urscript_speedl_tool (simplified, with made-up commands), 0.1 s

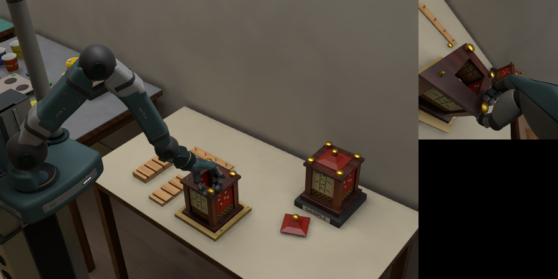R -75 1173 1333, 17 96 -24, 82 -1 57, 27, tips 15 26 124, 24 67 125, 6 68 125. Base. Camera 1361, -4 59 81, 100 7 0

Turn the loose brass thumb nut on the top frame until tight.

speedl(in_tool([0.002, -0.001, -0.002, 0.01, -0.10, -0.21]), a=5)
rq_move(207)
set_thumb([-0.009, -0.070, 0.020])
set_index([0.010, -0.014, 0.010])
set_middle([0.000, -0.006, 0.010])
set_base([0.000, 0.000, 0.00])
